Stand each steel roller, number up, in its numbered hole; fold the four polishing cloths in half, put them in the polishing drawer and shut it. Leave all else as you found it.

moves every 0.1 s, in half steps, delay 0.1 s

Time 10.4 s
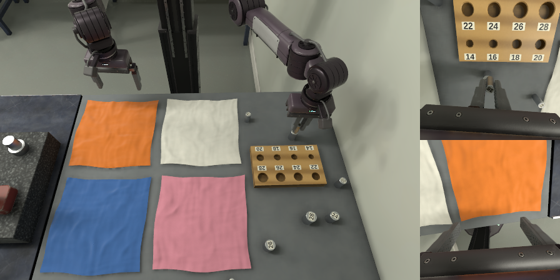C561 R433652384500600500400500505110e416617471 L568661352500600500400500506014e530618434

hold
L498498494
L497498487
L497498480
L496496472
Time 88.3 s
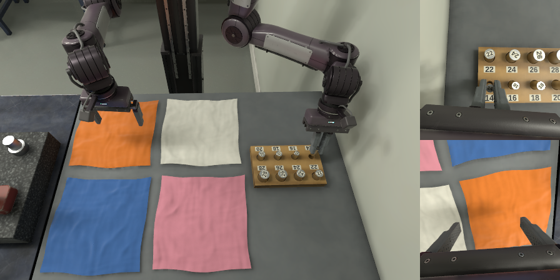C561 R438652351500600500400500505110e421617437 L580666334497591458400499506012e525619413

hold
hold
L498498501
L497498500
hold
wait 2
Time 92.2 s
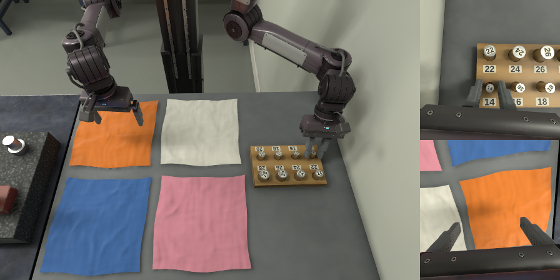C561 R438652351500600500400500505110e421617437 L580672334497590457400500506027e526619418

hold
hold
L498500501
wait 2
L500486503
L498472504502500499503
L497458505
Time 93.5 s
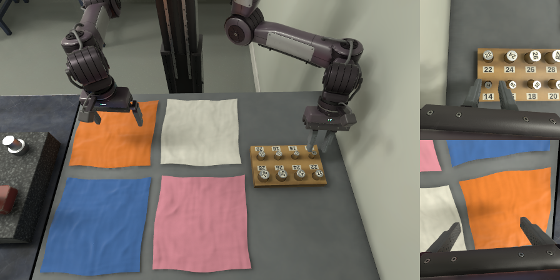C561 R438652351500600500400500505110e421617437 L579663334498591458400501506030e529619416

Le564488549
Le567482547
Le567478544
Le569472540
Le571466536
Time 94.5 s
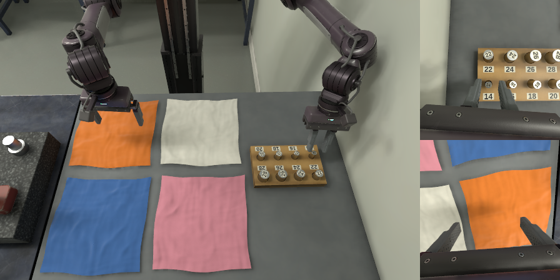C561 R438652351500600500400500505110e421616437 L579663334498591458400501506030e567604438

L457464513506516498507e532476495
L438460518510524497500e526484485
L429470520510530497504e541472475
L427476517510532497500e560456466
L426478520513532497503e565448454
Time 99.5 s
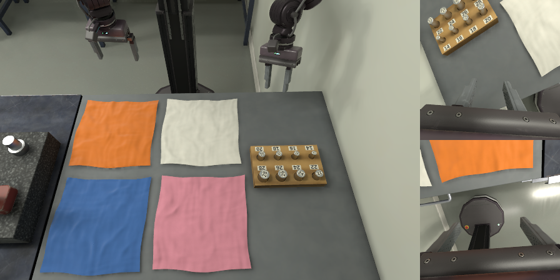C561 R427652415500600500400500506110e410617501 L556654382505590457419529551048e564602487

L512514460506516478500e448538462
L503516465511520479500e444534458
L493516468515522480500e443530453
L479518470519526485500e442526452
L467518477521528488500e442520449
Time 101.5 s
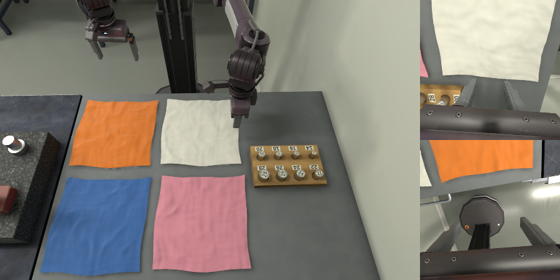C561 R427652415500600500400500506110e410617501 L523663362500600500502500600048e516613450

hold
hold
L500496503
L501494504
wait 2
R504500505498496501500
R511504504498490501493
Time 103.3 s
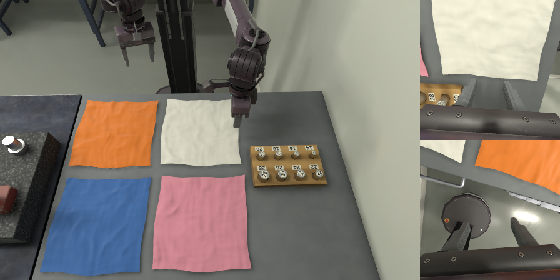C561 R444660418491599493409489459074e398618494 L523662362500600500502500600048e516614450

R542518508496466508500
R542518508498466507492
R542518508497466505500
R543516509495466507493
R542518508495466507500
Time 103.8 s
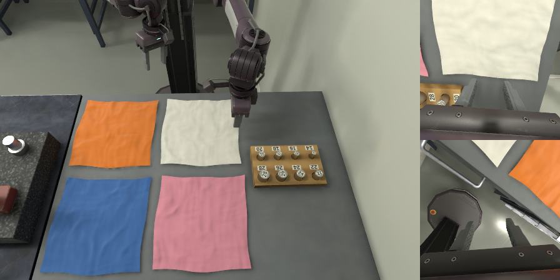C561 R456665420487598485429480433058e395618483 L523662362500600500502500600048e516614450

R542524505494466505495
R541530501491466505500
R539536495491468505497
R538542490490468503500
R537544489487468503496 L498498501
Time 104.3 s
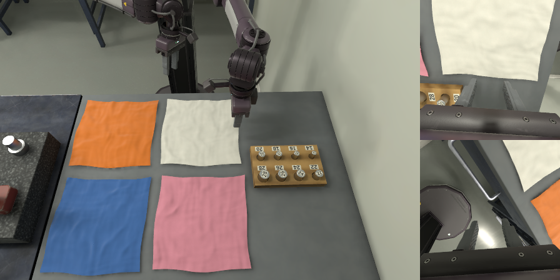C561 R467672420487596475453472416043e394616467 L523662362500600500502500600048e516614450

R537544489487468503500
R538544490488468501496
R534542491490468503500
R531538491490470503500
R528532493491476502500
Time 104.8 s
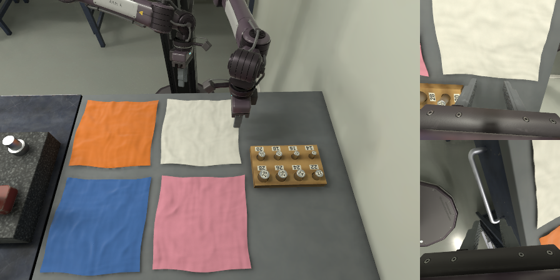C561 R478686416494591460484459410035e398608445 L523662362500600500502500600048e516614450

R522526496493480501497
R516520498494486499500
R510512500496490501500
R503504500
R501500502
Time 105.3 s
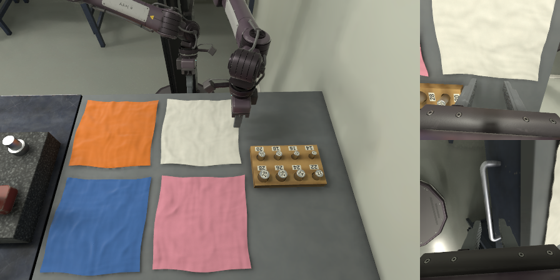C561 R484693414500588453501453412032e405603438 L523662362500600500502500600048e516614450

hold
hold
R497504500
R496512495
R498520491
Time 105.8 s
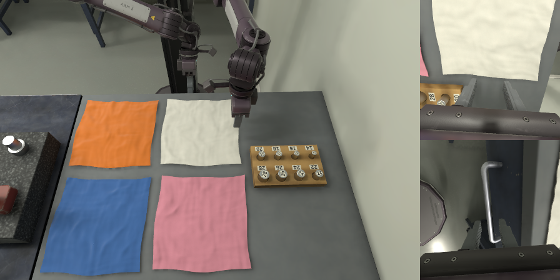C561 R484694414500588453501453412032e405603438 L523662362500600500502500600048e516614450

R499524488
R500528487
R500532484499498498500
R497532487
R497526487
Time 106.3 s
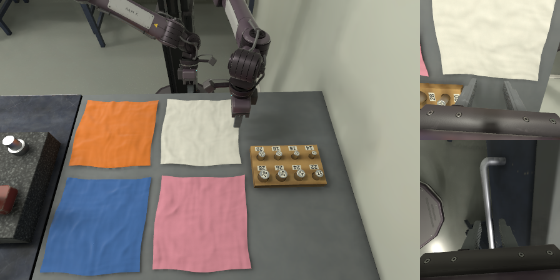C561 R484702410501588453501453412032e410603438 L523662362500600500502500600048e516614450

R498520491e517496499
R501512494
R499506498
hold
hold
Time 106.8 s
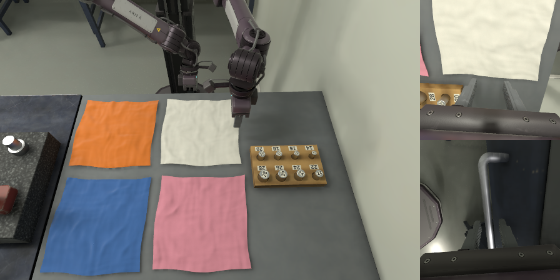C561 R484707408501588453501453412032e413603438 L523662362500600500502500600048e516614450

hold
R498498501500500500468
hold
hold
hold
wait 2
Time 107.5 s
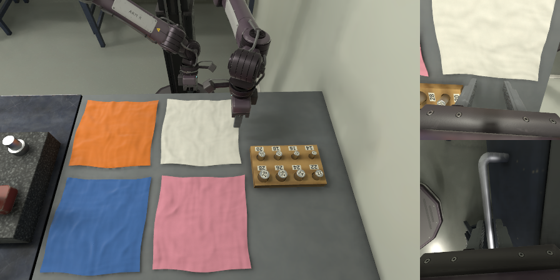C561 R484707407501588453501453412014e413603438 L523662362500600500502500600048e516614450

hold
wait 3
R498498507
R499498511
R498498520
R498498530
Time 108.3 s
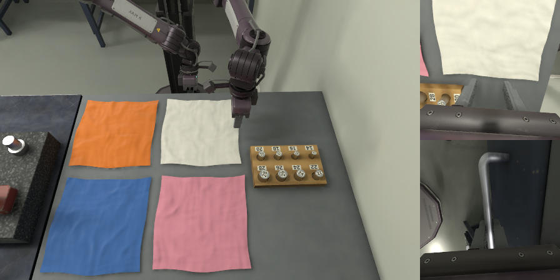C561 R484707407501588453502453412012e413603438 L523662361500600500502500600048e516614450

R498498542
R498498555
R498498562
R497498558
R498498555
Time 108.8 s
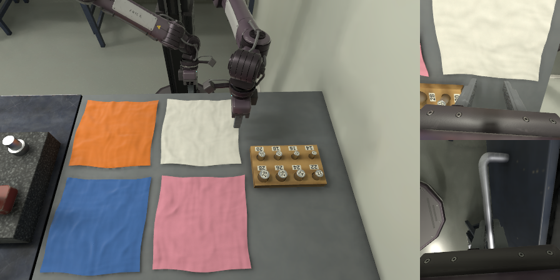C561 R484706415501588452502452412012e412604440 L523662362500600500502500600048e516614450

R499498554
R498498552
R499498554
R499498557
R499498557
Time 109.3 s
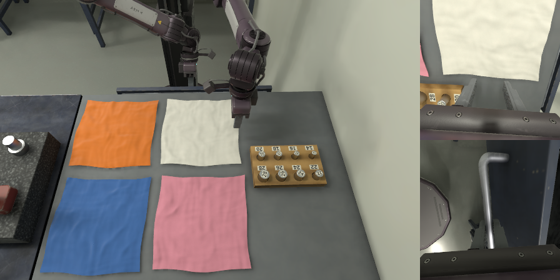C561 R484706425501588452502452412012e411605442 L523662361500600500502500600048e516614450

R499498557
R499498557
R499498557
R500498556
R499498557
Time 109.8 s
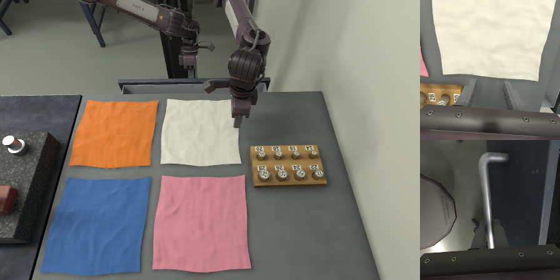C561 R484706434501587452502452413012e411607444 L523662361500600500502500600048e516614450

R500498556
R500498556
R499498557
R500498558
R499498557
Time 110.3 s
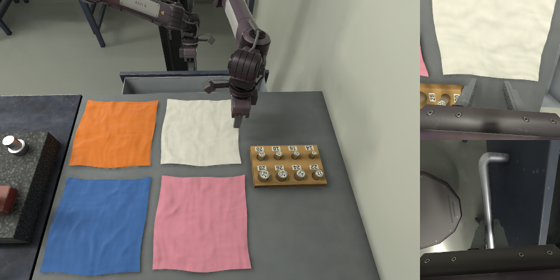C561 R483706445501587451502451413012e412609447 L523662361500600500502500600048e516614450

R500498556
R502498557
R500498558
R500498556
R502498554
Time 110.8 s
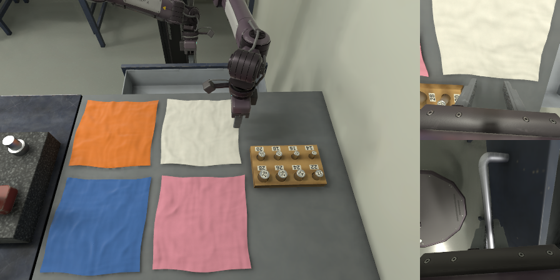C561 R483706455501587451502451413012e414610450 L523662361500600500502500600048e516614450

R502498552
R501498547
R502498542
R503498536
R502498532
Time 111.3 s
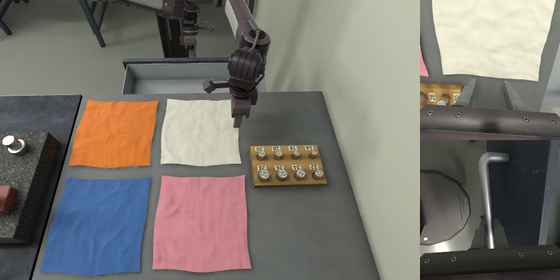C561 R483706463500587451502451413012e416611453 L523662362500600500502500600048e516614450

hold
hold
hold
R500500503500500500500 L498496504
hold
hold
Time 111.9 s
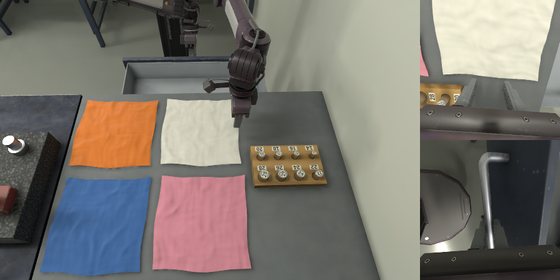C561 R483706464500587451502451413012e416611454 L523662362500600500502500600048e516614450

hold
R498500501 L498496501
L498496501
hold
hold
R498500501500500500526
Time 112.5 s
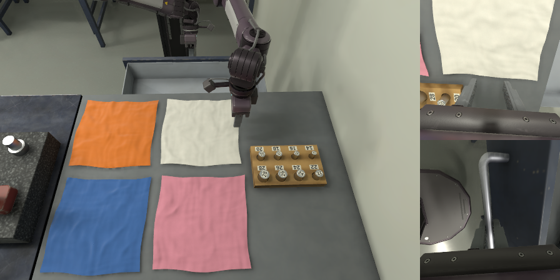C561 R483706464500587451502451413012e416611454 L523662362500600500502500600048e516613450

hold
hold
hold
hold
hold
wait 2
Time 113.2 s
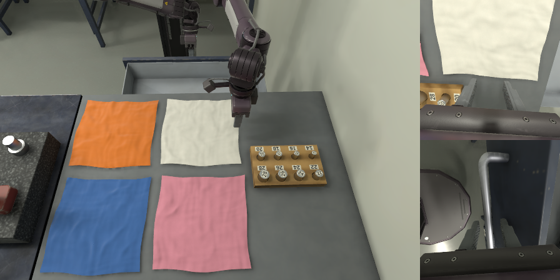C561 R483707464500587451502451413038e416611454 L523662362500600500502500600048e516613450

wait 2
R500486513506500498500
R503472523509502498503
R500460520509502498500
R498448514512500499505
R494434505514500499500
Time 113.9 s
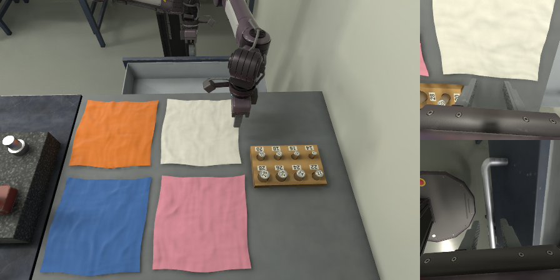C561 R484702467501590455501455410038e412612453 L523662362500600500502500600048e516613450

R495424497517500499500
R493418478520500500500
R489418463521500501504
R487420451521500501500
R486430450518500501500
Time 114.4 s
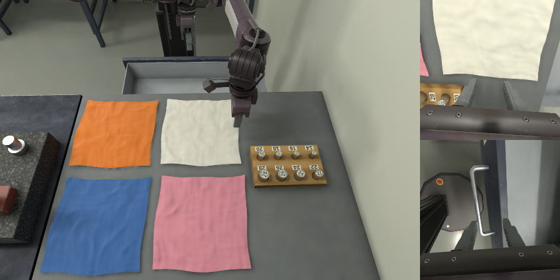C561 R482680463502596473501473404047e395614461 L523662362500600500502500600048e516613450

R487460467
Re492500509
hold
R501500502500500500500e494498489
R500500503e494496489
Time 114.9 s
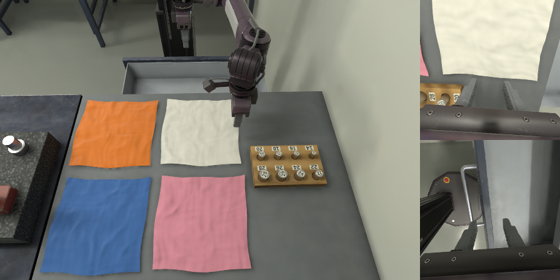C561 R480671456501598481501481402047e390617473 L523662362500600500502500600048e516614450

Re497496490
R497496500
R493478472506500501500
R490462439513500500500e514510550
R484468418513500500500e526510546
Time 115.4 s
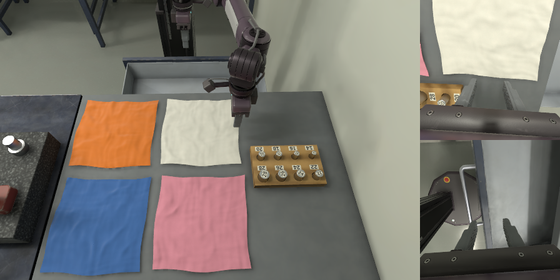C561 R480670455501598482501482402047e390616474 L523662362500600500502500600048e516613450

R482482410507502499500e535508531
R483494407504502499500
R484500406503502500500
R484500406503502500500
R484498406503500500500
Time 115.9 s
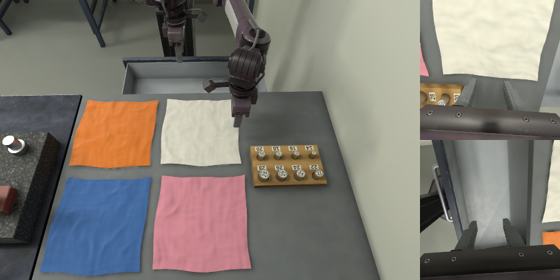C561 R476664428501600492500492400047e399619481 L523662362500600500502500600048e516613450

R484498406503500500500
R484498406503502500500
R484500406503502500500
R484498408503500500500
R490498439
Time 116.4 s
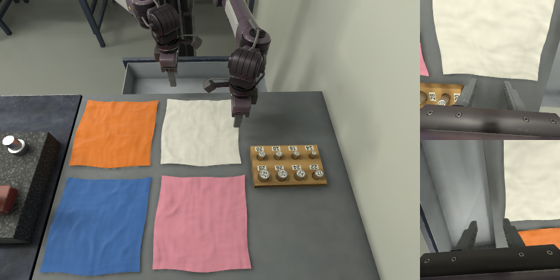C561 R472664401501600496499496400047e413617472 L523662362500600500502500600048e516613450

R496498478
hold
hold
R498498504500502500500
hold
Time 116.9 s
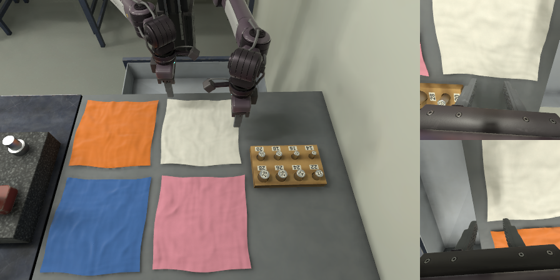C561 R470664392501600497499497400047e416616467 L523662362500600500502500600048e516614450

hold
R497500502 L496496501 B500501500
R492498503 L492496503 B500503500
R488498504 L488496504 B500504500
R485498504 L485498504 B500506500
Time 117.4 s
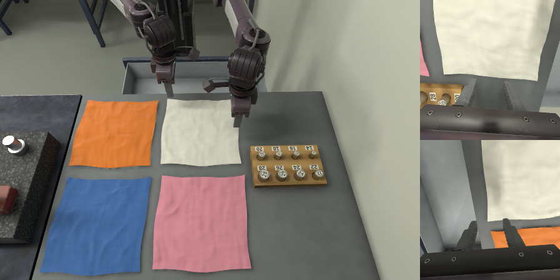C561 R470664392501600497498497400047e417616467 L523662362500600500502500600048e516614450

R482500504 L482498504 B500508500
R480500503 L480500503 B500510500
R477498503 L477500503 B500511500
R474498503 L475498504 B500513500
R472498504 L472498504 B500514500
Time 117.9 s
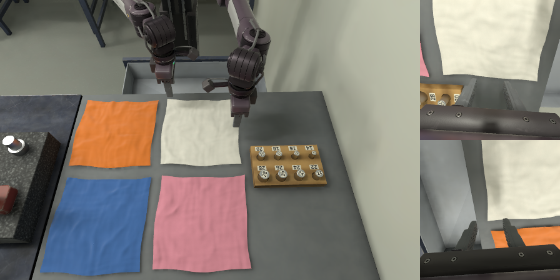C561 R470664392501600497498497400047e419617469 L522662362500600500502500600048e520614450

R470500503 L470498503 B500514500
R470500503 L468498505 B500515500
R467500503 L468498505 B500515500
R467498503 L468498505 B500515500
R468498505 L467498503 B500516500
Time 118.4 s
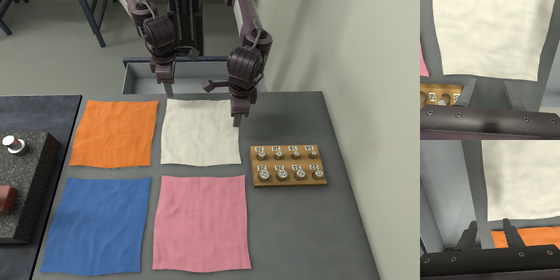C561 R470664392501600497499497400047e424618472 L522662362500600500502500600048e526614450

R467498506 L467498503 B500516500
R470500503 L470498503 B500515500
R471500502 L471498505 B500514500
R472498504 L472498504 B500513500
R475498504 L475498504 B500512500
